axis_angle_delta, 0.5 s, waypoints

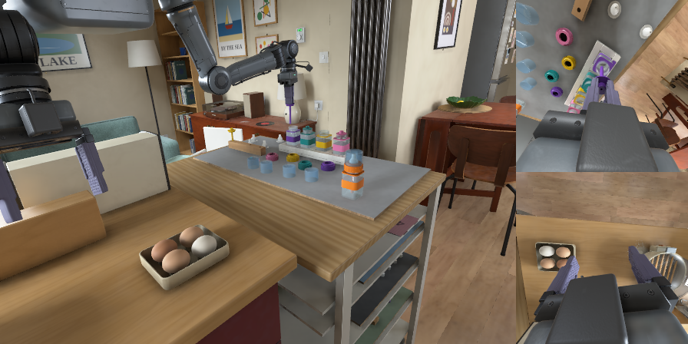R 386 -341 279, 33 -9 -94, -2 -100 9, 94. L 202 692 236, 0 0 -100, -13 99 0, 15. Base. Camera 805 -491 436, -52 77 -37, 84 53 -7

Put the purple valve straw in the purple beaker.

right position: 0.0 0.0 0.0
left position: 1.0 0.3 -0.2; rotation: 0.39 -0.92 0.09 0.3; gripper: 1.2
